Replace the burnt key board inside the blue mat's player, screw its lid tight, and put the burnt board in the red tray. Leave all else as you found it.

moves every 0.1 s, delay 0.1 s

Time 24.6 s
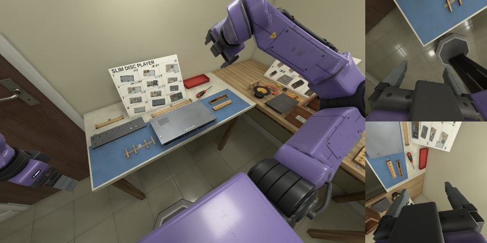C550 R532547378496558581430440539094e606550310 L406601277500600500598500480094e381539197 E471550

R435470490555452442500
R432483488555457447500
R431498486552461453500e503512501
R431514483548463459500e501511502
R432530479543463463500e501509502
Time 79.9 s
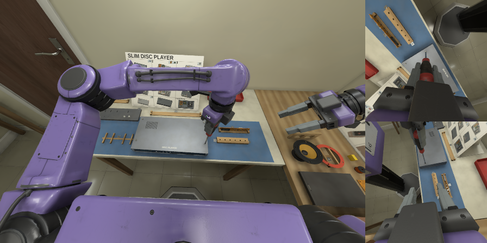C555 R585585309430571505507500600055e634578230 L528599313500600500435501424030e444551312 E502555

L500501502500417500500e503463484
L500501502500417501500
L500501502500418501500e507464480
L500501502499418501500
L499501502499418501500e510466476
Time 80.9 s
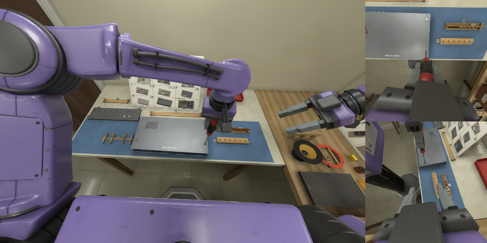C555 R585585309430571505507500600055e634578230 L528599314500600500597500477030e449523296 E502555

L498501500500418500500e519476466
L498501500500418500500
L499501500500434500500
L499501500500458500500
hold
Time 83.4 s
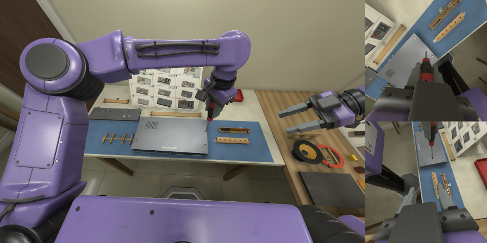C555 R585585309430571505507500600055e634578229 L529591327500600500545500411030e448534304 E502555

L500499516500578500500e502535516
L500499516501578500500e504535514
L499499516501578500500e505534512
L499499516501578500500e506534510
L499499516500578500500e507533508
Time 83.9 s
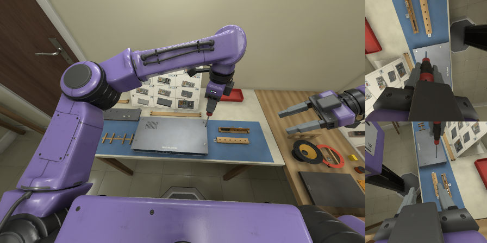C555 R585585309430571505507500600055e634578229 L529591333500600500447500415030e449548311 E502555

L499500517500578500500e511533507
L499500517500578500500e512532505
L499500518501578500500e511527503
L499500517501577500500e510517501
L499501517501573500500e508511500
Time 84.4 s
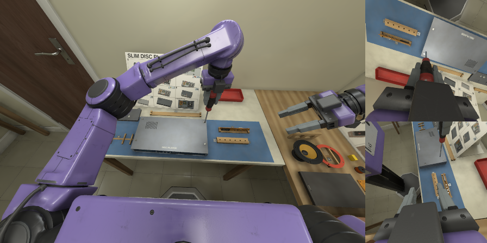C555 R585585309430571505507500600055e634578229 L529590339500600500400500502030e453560313 E502555

L499503515500567500500e508506500
L500506512500551500500e503507499
L500509508500535500500
L500510504
L500508501
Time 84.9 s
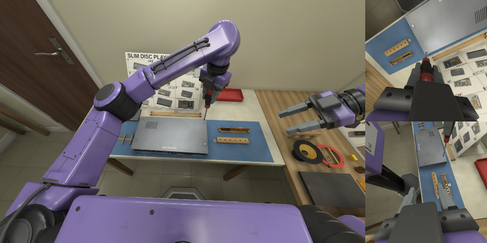C555 R585585309430571505507500600055e634578229 L529592344500600500427500568030e455563313 E502555

hold
hold
hold
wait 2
L501505502
L503510504
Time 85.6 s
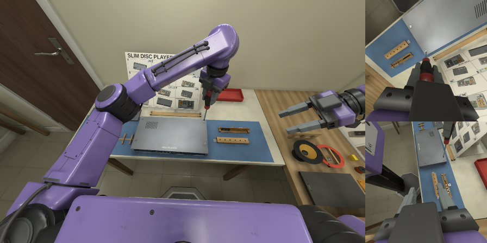C555 R585585309430571505507500600055e634578230 L529594344500600500430500571030e455565313 E502555

L503513504
L502513503
L501511501
L500510500500497499500
L500507500500476499500e496500501
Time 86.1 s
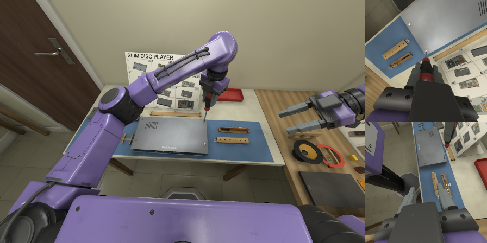C555 R585585309430571505507500600055e634578230 L530598345500600500430500571030e456567313 E502555

L500504499500451500500e495490500
L501503499500430500500e496482500
L501503499500420500500
L501503500499416500500e494474497
L501502500499415500500
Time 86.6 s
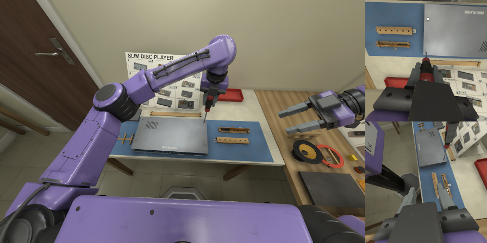C555 R585585309430571505507500600055e634578230 L530600345500600501401500510030e455564314 E502555

L501502500499414500500e499474495
L502502500499413500500
L502502501499413500500e501476493
L502502501500414500500
L501502501500414499500e503477493
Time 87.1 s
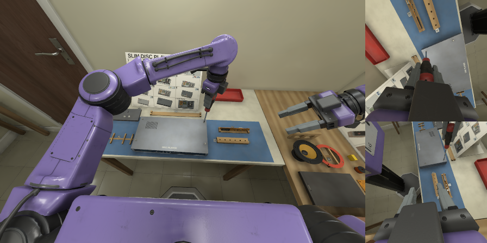C555 R585585309430571505507500600055e634578230 L530600345500600500447500415030e454553312 E502555

L501502501500414500500
L501502502500414499500e505477490
L501502502500414500500
L500502502500414500500e507477488
L499502502500414500500
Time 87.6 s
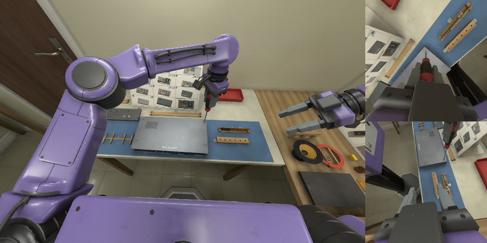C555 R585585309430571505507500600055e634578230 L531599346500600500554500416030e456544308 E502555

L499502502500414500500e509479487
L499502502500414500500
L499502501499413500500
L499502501500413500500e513481483
L499502500500413500500
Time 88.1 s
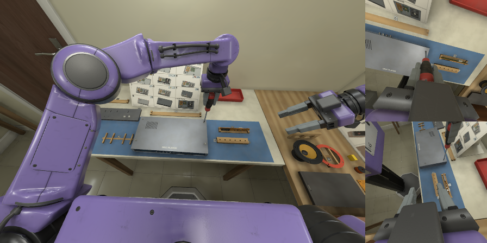C555 R585585309430571505507500600055e634578230 L531599346501600500599499512030e459536303 E502555

L499502500500418500500
L499502500500439500500
L500502500500463500500
L500502500
hold
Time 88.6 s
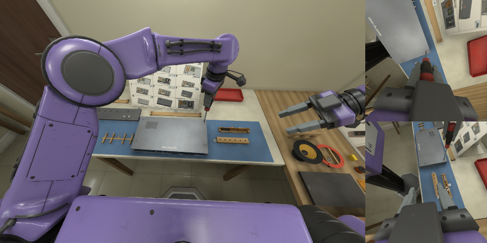C555 R585585309430571505507500600055e634578230 L530599346500600500556500583030e464530297 E502555

hold
hold
L500498501
L500495501500505500500
L500495501500526500500e493504507
L501495500500550500500e489509512
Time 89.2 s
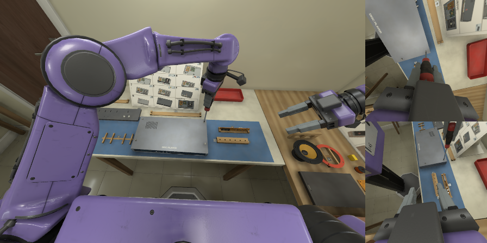C555 R585585309430571505507500600055e634578230 L530599346500600500554500584030e464529296 E502555

L501497499500570500500e486515517
L501499500500580500500
L501500500500583500500
L502500500500584500500e488520516
L501500499500585500500
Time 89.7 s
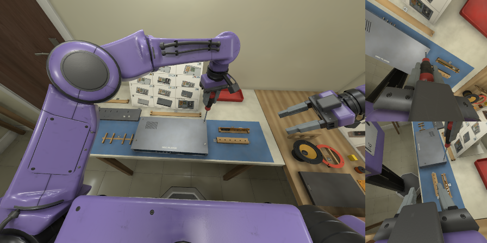C555 R585585309430571505507500600055e634578229 L531598346500600500598500518030e460534301 E502555

L501499498500585500500e489524516
L500500498500585500500
L500500498500586500500
L500500498501586500500e492523512
L499500498501586500500
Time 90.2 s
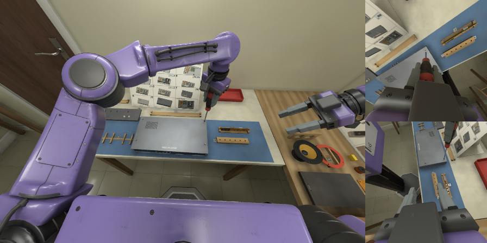C555 R585585309430571505507500600055e634578229 L531598345500600500568500427030e456542307 E502555

L499500498500585500500e493527511
L498500499500585500500
L498500499500585500500e497528510
L498500499501586500500
L498500499501586500500e500528508
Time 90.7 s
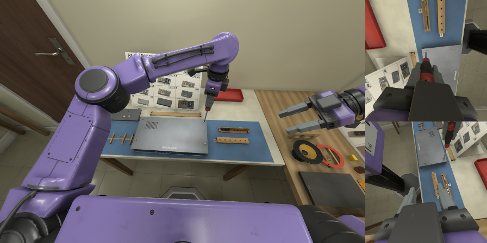C555 R585585309430571505507500600055e634578229 L531598345500600500454500411030e454552311 E502555

L498499500501586500500
L498500501500585500500e504529505
L498500501500585500500
L498500501500585500500e505531502
L499500501500582500500
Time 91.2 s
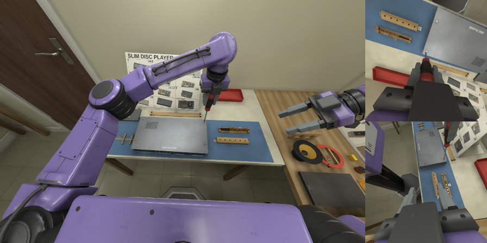C555 R585585309430571505507500600055e634578229 L530598345500600500400500503030e454562313 E502555

L499503501500561500500
L499506501500532500500
L500507500500491500500e497503500
L500504499500456500500e494490500
L501502498500432500500e495481500
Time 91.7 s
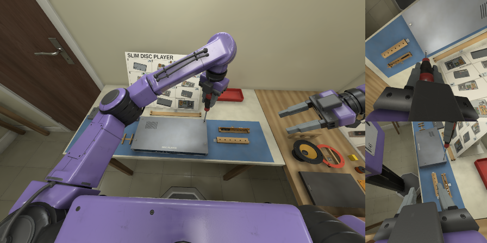C555 R585585309430571505507500600055e634578230 L530599345500600500426500567030e456569314 E502555

L501501498500420500500
L502501499499416500500e497474498
L502501499499415500500
L502501500499415500500e499474495
L502501500499414500500
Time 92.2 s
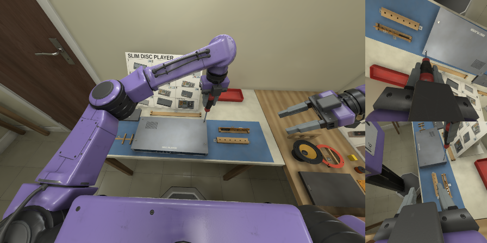C555 R585585309430571505507500600055e634578230 L530599345500600501401500488030e454561313 E502555

L502501501499414499500e501475494
L502501501499414500500
L502501502500414500500e505477492
L502501502500414500500
L501501502500414500500
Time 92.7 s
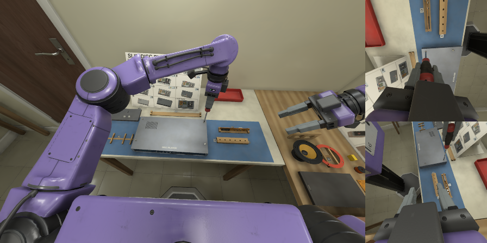C555 R585585309430571505507500600055e634578230 L531599345500600500479500402030e454550311 E502555

L500502503500415500500e506477489
L499502503500415500500
L498502503499414500500
L498502502499414500500e509478486
L498502501499414501500
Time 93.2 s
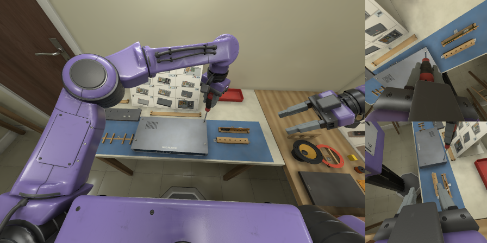C555 R585585309430571505507500600055e634578230 L531599346501600500579499439030e457541306 E502555

L498502501499415501500e511481485
L498502500499415501500
L498502500499415500500e512482484
L498501499500418500500
L499501499500439500500
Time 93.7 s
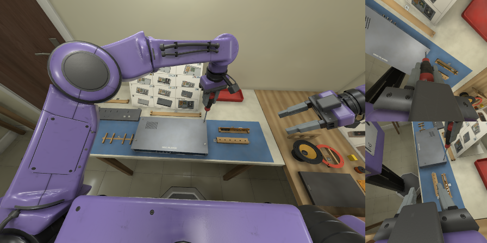C555 R585585309430571505507500600055e634578230 L530599346501600500590499544030e461533300 E502555

hold
L500502500500484500500
hold
hold
hold
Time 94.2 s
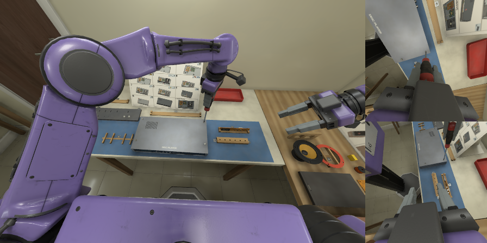C555 R585585309430571505507500600055e634578230 L530599346501600500554500584030e463530297 E502555

L500498500
L500495500500505500500
L501495500500526500500e494506507
L502495500500550500500e491512512
L502497500500570500500e489517517
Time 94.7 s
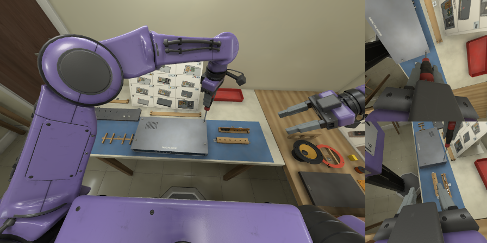C555 R585585309430571505507500600055e634578229 L530598346501600500563499578030e463529297 E502555

L502498500500580500500
L502500500501584500500e489520518
L502500499501585500500
L502500498501586500500
L501499498500586500500e492522515
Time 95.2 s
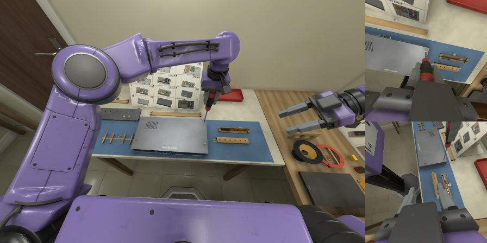C555 R585585309430571505507500600055e634578229 L531598346501600500600499497030e459536303 E502555

L501500498500586500500
L500500498500585500500e493525514
L500500498501585500500
L499500497501585500500e494526512
L499500497501586500500
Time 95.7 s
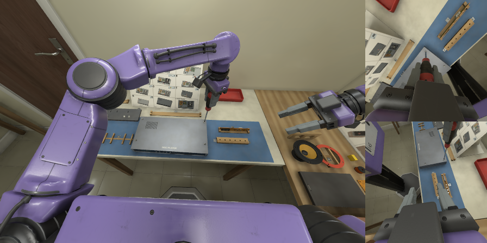C555 R585585309430571505507500600055e634578229 L531598345501600500530500404030e456545308 E502555

L498500498501586500500e494526510
L497500499501585500500e497527510
L497500499500585500500
L497500499500585500500e500529507
L497499500501586500500
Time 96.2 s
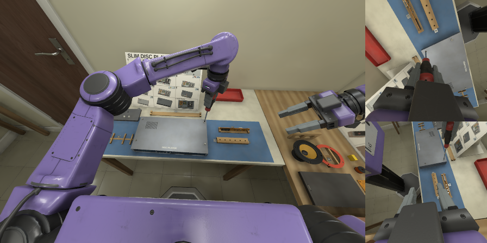C555 R585585309430571505507500600055e634578229 L530598344500600500427500432030e454554312 E502555

L498500500501586500500e503529505
L498500501501586500500
L498500502500585500500e507528502
L498500502500581500500
L498503502500560500500
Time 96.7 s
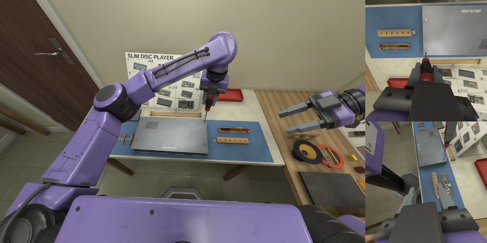C555 R585585309430571505507500600055e634578230 L530598345500600500407500536030e455565314 E502555

L499506501501532500500e500507501
L500506500501491500500e497494501
L501504498500457500500e494484500
L501502498499432500500e495478499
L501502498499421500500
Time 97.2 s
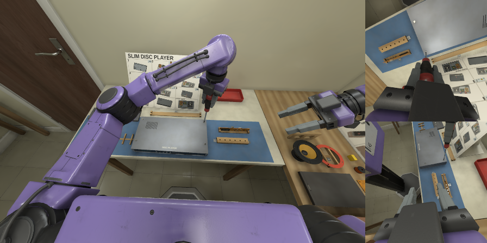C555 R585585309430571505507500600055e634578230 L530600345500600501413500550030e455567314 E502555

L502501498499416500500e496472496
L503501499499415500500
L503501499499414500500e500474494
L503501500499414499500
L503501501499414499500e503475493
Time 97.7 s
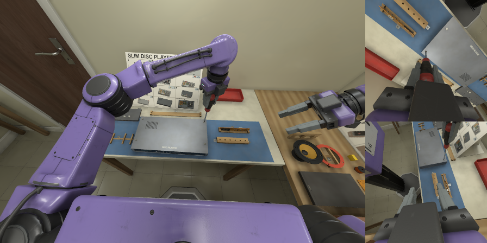C555 R585585309430571505507500600055e635578230 L530599345500600501416500446030e454557313 E502555

L503501502499414499500
L502501502499414500500e505476490
L502501503500414500500
L501501503500415500500e507477489
L500501503500415500500
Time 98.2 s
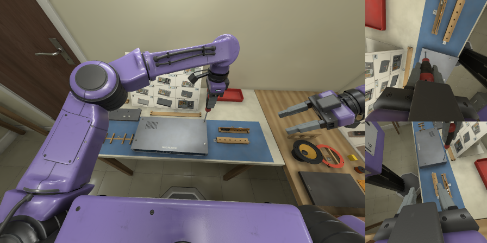C555 R585585309430571505507500600055e634578230 L531599345501600500513500401030e455547309 E502555

L499501503500415500500e508479488
L498501503499414500500
L498501503499414500500e508484489
L497501502499414500500
L497501501499414501500e510484487
